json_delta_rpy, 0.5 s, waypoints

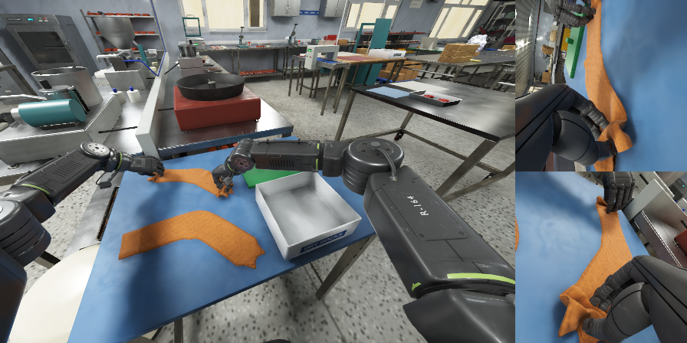R 589 40 814, 1 2 -100, 66 75 3, 14, tips 12 21 105, 18 46 106, 4 48 105, -10 46 103, -23 52 92. L 703 293 814, 51 -4 -86, -2 100 -6, 9, tips 12 -27 105, 17 -52 106, 4 -45 106, -10 -46 102, -23 -46 92. Base. Camera 136 -13 1258, 76 -12 -64, -16 -99 0

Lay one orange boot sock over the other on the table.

{"right": {"position": {"x": -7.6, "y": -0.7, "z": 23.4}, "rotation": {"roll": -0.1, "pitch": 0.2, "yaw": 0.0}, "grip": 0.00, "thumb": {"thumb_x": 0.5, "thumb_y": 12.2, "thumb_z": -0.2}, "index": {"index_x": 0.0, "index_y": -7.3, "index_z": -1.0}, "middle": {"middle_x": 0.0, "middle_y": -9.6, "middle_z": -0.3}, "ring": {"ring_x": 0.0, "ring_y": -7.3, "ring_z": -0.4}, "little": {"little_x": -0.2, "little_y": -9.6, "little_z": 0.1}}, "left": {"position": {"x": -7.8, "y": -1.1, "z": 23.9}, "rotation": {"roll": 0.3, "pitch": 0.2, "yaw": 0.0}, "grip": 0.00, "thumb": {"thumb_x": -0.2, "thumb_y": -9.4, "thumb_z": -0.8}, "index": {"index_x": 0.3, "index_y": 3.4, "index_z": -1.0}, "middle": {"middle_x": 0.0, "middle_y": 7.2, "middle_z": -0.9}, "ring": {"ring_x": 0.0, "ring_y": 7.5, "ring_z": 0.0}, "little": {"little_x": -0.1, "little_y": 6.0, "little_z": 0.0}}}
